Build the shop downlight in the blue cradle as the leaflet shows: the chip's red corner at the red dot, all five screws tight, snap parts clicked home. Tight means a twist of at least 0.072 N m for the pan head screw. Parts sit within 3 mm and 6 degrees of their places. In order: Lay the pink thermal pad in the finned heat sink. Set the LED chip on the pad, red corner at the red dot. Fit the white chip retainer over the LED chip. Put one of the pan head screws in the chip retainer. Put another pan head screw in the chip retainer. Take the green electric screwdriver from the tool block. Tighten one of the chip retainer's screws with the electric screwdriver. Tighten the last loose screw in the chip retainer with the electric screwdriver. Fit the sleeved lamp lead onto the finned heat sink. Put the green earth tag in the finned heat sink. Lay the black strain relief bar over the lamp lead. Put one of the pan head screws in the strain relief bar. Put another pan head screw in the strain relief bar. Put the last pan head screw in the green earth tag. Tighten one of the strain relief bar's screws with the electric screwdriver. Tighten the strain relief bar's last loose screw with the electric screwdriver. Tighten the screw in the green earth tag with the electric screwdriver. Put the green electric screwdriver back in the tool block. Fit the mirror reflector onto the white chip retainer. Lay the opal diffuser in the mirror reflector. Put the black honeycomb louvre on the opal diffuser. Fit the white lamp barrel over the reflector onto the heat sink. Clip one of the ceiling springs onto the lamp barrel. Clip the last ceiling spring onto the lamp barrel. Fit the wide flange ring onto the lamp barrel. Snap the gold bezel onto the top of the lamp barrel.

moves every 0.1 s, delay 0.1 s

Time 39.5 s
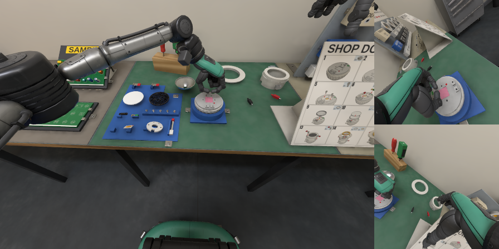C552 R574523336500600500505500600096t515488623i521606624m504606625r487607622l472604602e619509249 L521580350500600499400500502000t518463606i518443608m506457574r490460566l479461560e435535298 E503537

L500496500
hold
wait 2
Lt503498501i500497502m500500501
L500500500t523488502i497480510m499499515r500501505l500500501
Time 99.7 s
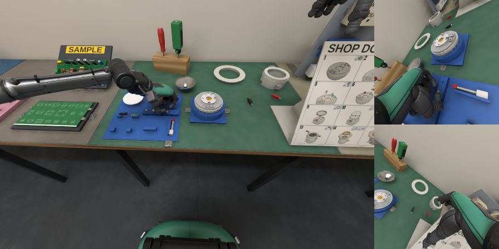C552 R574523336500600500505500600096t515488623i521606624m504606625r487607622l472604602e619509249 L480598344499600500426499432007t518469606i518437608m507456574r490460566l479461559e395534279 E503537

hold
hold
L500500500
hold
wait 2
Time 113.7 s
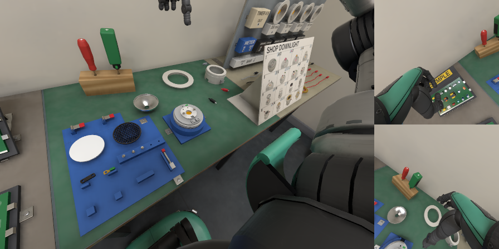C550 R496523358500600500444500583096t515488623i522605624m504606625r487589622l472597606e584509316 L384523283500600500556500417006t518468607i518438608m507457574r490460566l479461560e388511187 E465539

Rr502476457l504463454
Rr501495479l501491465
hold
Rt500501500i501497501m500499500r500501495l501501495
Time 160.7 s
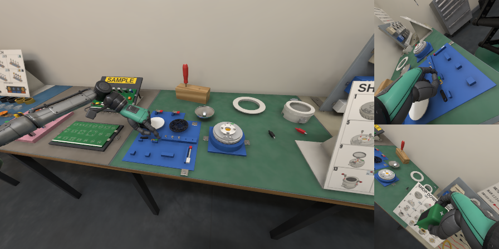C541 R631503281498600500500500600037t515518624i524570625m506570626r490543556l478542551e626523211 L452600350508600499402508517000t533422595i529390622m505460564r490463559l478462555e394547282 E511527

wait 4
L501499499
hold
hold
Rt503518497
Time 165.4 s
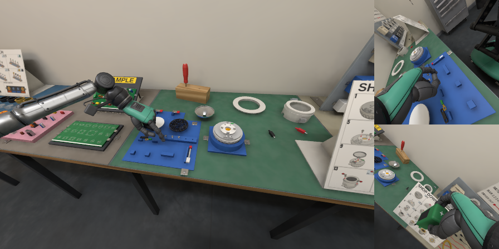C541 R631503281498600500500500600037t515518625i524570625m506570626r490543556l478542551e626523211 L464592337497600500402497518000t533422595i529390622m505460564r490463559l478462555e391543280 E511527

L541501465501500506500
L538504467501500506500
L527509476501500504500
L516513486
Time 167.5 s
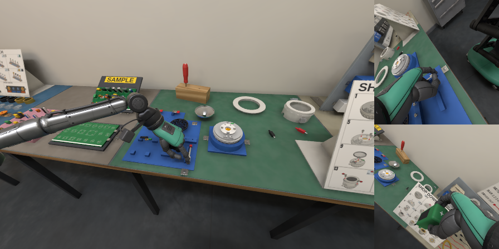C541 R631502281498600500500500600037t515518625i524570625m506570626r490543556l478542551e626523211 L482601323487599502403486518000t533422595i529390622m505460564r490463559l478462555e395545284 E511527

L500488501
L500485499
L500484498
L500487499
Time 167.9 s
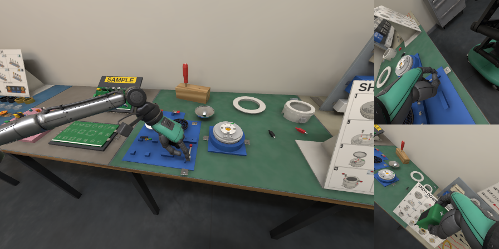C541 R631502281498600500500500600037t515518625i524570625m506570626r490543556l478542551e626523211 L482596323487599502403486518000t533422595i529390622m505460564r490463559l478462555e396544285 E511527

L499492500
hold
hold
L500500499
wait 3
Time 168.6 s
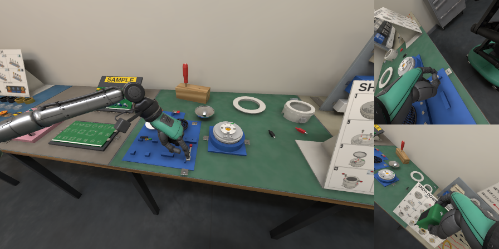C541 R631502281498600500500500600037t515518625i524570625m506570626r490543556l478542551e626523211 L482593323487599502403486518000t533422595i529390622m505460564r490463559l478462555e395543285 E511527

L500495500
L500491500e500493501
L500491500
hold
hold
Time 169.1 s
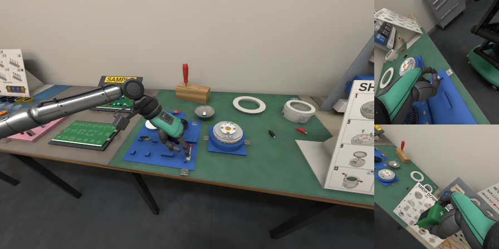C541 R631502280498600500500500600037t515518625i524570625m506570626r490543556l478542551e626523211 L482591323487599502403486518000t533422595i529390622m505460564r490463559l478462555e395541285 E511527

hold
Lt500502502i499500500
Lt499516517i496501501m500499501
Lt494543530i491502502m501498505r500499501
Lt489569528i490504502m501498507r500498505l501500502
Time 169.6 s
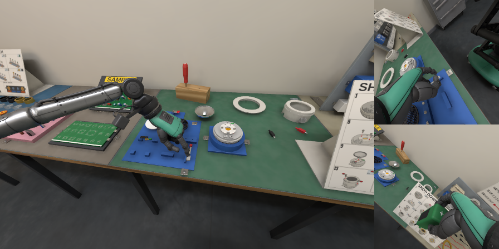C541 R631502280498600500500500600037t515518625i524570625m506570626r490543556l478542551e626523211 L482591323487599502403486518000t533430605i526390622m505460565r490463559l478462555e395541285 E511527

Lt486571512i492504501m501499506r500499505l501499503
Lt487550499i494503501m500498505l501500502
Lt492525495i497501500r500500502l501500501
Lr500499501l500500501
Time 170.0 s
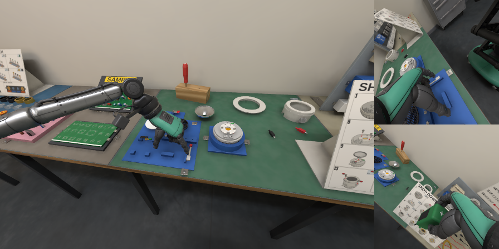C541 R631502280498600500500500600037t515518625i524570625m506570626r490543556l478542551e626523211 L482591323487599502403486518065t517506625i516394624m506457573r490462564l479462557e395541285 E511527

Lm500499501r500499501
Lr500499501l500499501
Lt500501500r500499501
Lr500499501l500499501
hold
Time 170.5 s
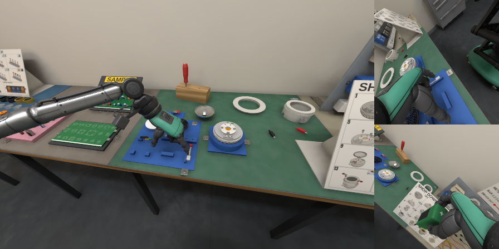C541 R631502280498600500500500600037t515518625i524570625m506570626r490543556l478542551e626523211 L482591323487599502403486518072t515513623i515395624m506456574r490460565l478461559e395541285 E511527

L503497502t500490502i500511502
L510493508500500498500t500488502i500516500
L521492516500500495500t500489501i500516496
L532498525499500492500t500491499i500512489
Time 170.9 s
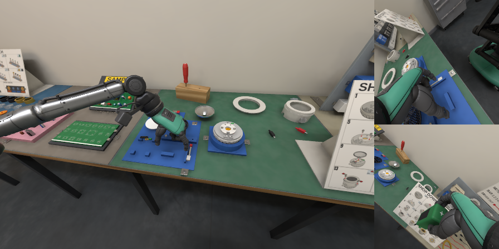C541 R631502280498600500500500600037t515518625i524570625m506570626r490543556l478542551e626523211 L486589327489599502402489518052t515501625i515411624m506456574r490460566l478461560e399541288 E511527

L536509528499500491500t500491493i501512484
L531522524499500493500t500489487i501510488
L521529516500500495500t500489484i501510494
L510529508t501491488i501509499
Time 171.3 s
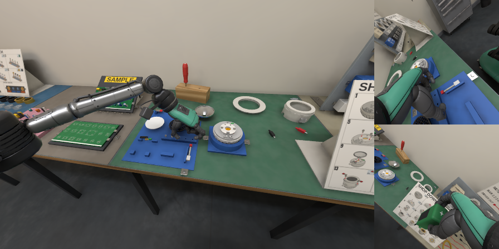C541 R631502280498600500500500600037t515518625i524570625m506570626r490543556l478542551e626523211 L498594335498600500402498518033t516489616i516424608m506456574r490460566l478461560e407545293 E511527

L503522502t501489494i500506500
L500511500t501490498i501505500
Lt501489499i501504500
Lt500502499i501503499
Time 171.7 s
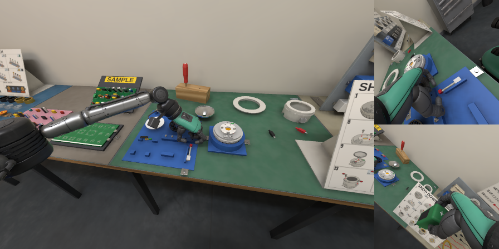C541 R631502280498600500500500600037t515518625i524570625m506570626r490543556l478542551e626523211 L500602337500600500402500518015t517475607i518433608m506456574r490460566l478461560e410549294 E511527

L499500499i500502500
Lt500501500
hold
Lt501496500
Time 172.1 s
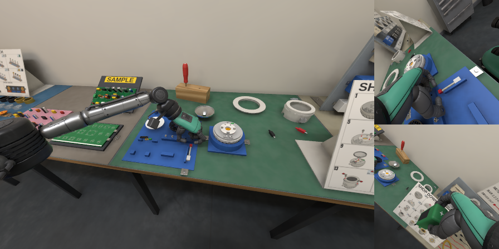C541 R631502280498600500500500600037t515518625i524570625m506570626r490543556l478542551e626523211 L500602337500600500402500518016t517477606i518435608m506456574r490460566l478461560e410549294 E511527

Lt501495500
Lt500498500i500503499
Li500500499
L500500500t500500499i500501499
L500503500500499499500t500498500i500499500
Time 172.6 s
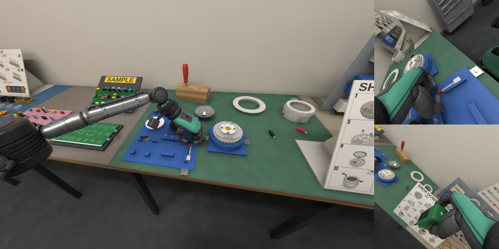C541 R631502280498600500500500600037t515518625i524570625m506570626r490543556l478542551e626523211 L500602337500600500402500518011t517472606i518436607m506456574r490460566l478461560e410549294 E511527

L500507500e500500500
L499507500
L500505500
hold
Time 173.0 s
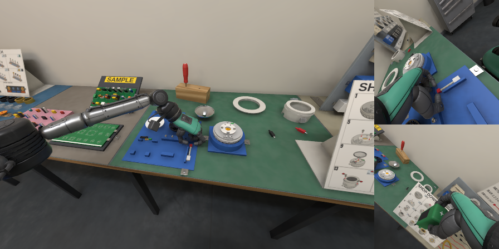C541 R631502281498600500500500600037t515518625i524570625m506570626r490543556l478542551e626523211 L500604337501600500402501517009t517471606i518436607m506456574r490460566l478461560e410550294 E511527

hold
hold
Lt500495500i500505500
hold
hold
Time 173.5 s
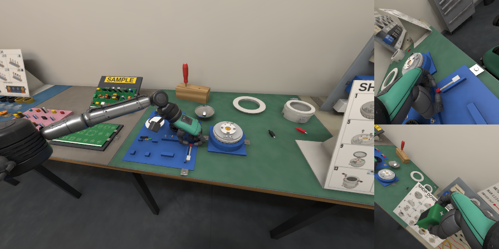C541 R631502281498600500500500600037t515518625i524570625m506570626r490543556l478542551e626523211 L500605337501600500401501517008t517470607i518436608m506456574r490460566l478461560e410550294 E511527

Li500505500
Lt500499500
Lt500498500i500505500
Lt500497500i501505500
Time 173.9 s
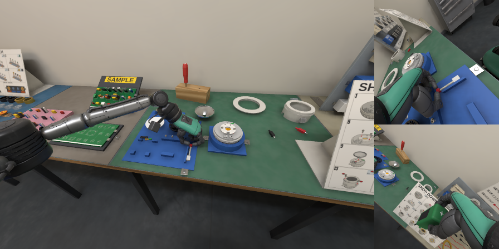C541 R631502281498600500500500600037t515518625i524570625m506570626r490543556l478542551e626523211 L500605337501600500401501517001t517465607i518443608m506456574r490460566l478461560e410550294 E511527

Lt500501500i500501500
Lt501499498i501503498m500500499l501500499
Lt501497497i501503497m500500497r500500498l501500498
Lt501495498i501504498r500500497l501500497
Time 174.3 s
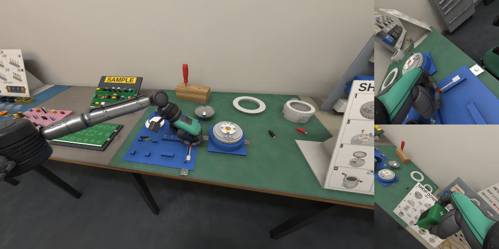C541 R631502281498600500500500600037t515518625i524570625m506570626r490543556l478542551e626523211 L500605337501600500401501517000t518465606i519445608m506456573r490460566l479461559e410550294 E511527

Lt500495498i500505498m500500497r500500497
Lm500500497r500500497l500500498
Lt500494497i501506497m500500497r500500497l500500498
Lt500493497m500500497l500499498
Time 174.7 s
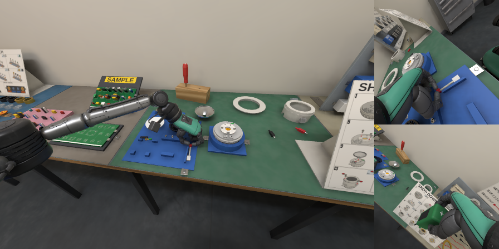C541 R631502281498600500500500600037t515518625i524570625m506570626r490543556l478542551e626523211 L500605337501600500401501517000t518465606i519445608m506456570r490460562l479461556e410550294 E511527

L499499500t501492496i502507496m500500497r500499497l501499498
L499495500
L500489500t501492496i501508495m500500497r500499498l500499498
L503478500
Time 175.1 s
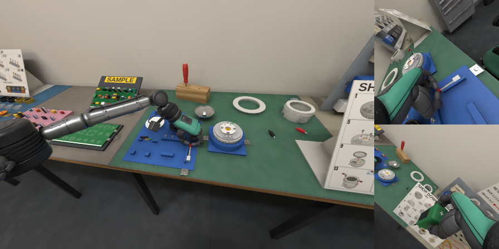C541 R631502281498600500500500600037t515518625i524570625m506570626r490543556l478542551e626523211 L500604337501600500401501517000t518465606i520445608m506456566r490459559l479460554e410550294 E511527

L507469500m500499498r499499498l500499498
L520463500500501501500
L535462501500501503500e530481516
L547465502500500504500m500500499r500499499l500500499e541480519
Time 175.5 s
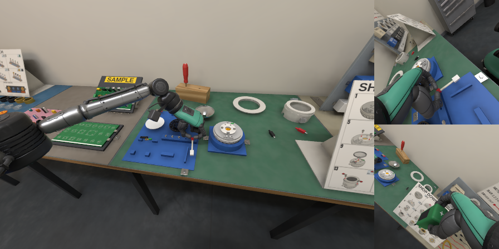C541 R631502281498600500500500600037t515518625i524570625m506570626r490543556l478542551e626523211 L503593337500600500402500517000t518465607i519445608m507455564r490458557l479459552e412546296 E511527

L551471502500500504500e547482517
L553483501500500503500e551488514
L552492502501500503500e551491509
L539506501e539498505
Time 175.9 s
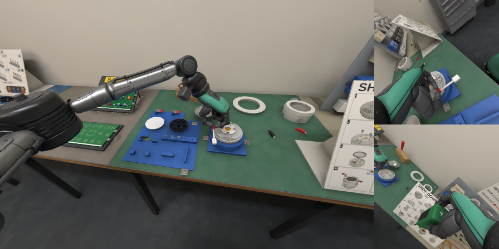C541 R631503281498600500500500600037t515518625i524570625m506570626r490543556l478542551e626523211 L523582338495600500402495518000t518465607i519445608m507455563r490458556l478459551e431539303 E511527

L523515500501500501500
L508514500
L502507500
hold
